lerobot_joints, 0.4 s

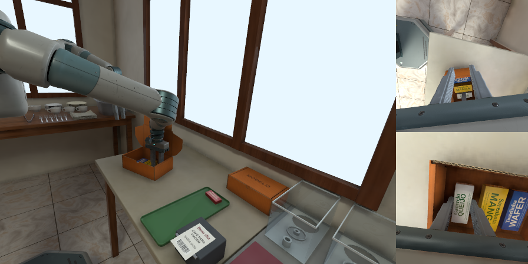R joints 70 21 -105 80 74 -65 49, 616 -103 22, 0 0 -100, -27 96 0, 39. L joints 100 45 -115 114 91 -63 -7, 558 202 257, 3 -14 -99, 96 27 -1, 35. Torso joints 825. Base. Camera 72 -896 556, 70 64 -31, 69 -72 7
{"right_j1.pos": 70.1, "right_j2.pos": 20.9, "right_j3.pos": -105.4, "right_j4.pos": 79.5, "right_j5.pos": 74.1, "right_j6.pos": -65.2, "right_j7.pos": 48.9, "right_grip.pos": 31, "left_j1.pos": 100.3, "left_j2.pos": 44.6, "left_j3.pos": -114.8, "left_j4.pos": 113.9, "left_j5.pos": 90.8, "left_j6.pos": -62.8, "left_j7.pos": -7.0, "left_grip.pos": 28, "t1.pos": 824.6, "forward.pos": 0.0, "left.pos": 0.0, "turn_left.pos": 0.0}

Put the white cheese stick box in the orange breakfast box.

{"right_j1.pos": 70.1, "right_j2.pos": 20.9, "right_j3.pos": -105.4, "right_j4.pos": 79.5, "right_j5.pos": 74.1, "right_j6.pos": -65.3, "right_j7.pos": 48.9, "right_grip.pos": 40, "left_j1.pos": 100.3, "left_j2.pos": 44.6, "left_j3.pos": -114.8, "left_j4.pos": 113.9, "left_j5.pos": 90.8, "left_j6.pos": -62.8, "left_j7.pos": -7.0, "left_grip.pos": 28, "t1.pos": 824.6, "forward.pos": 0.0, "left.pos": -0.1, "turn_left.pos": 0.0}
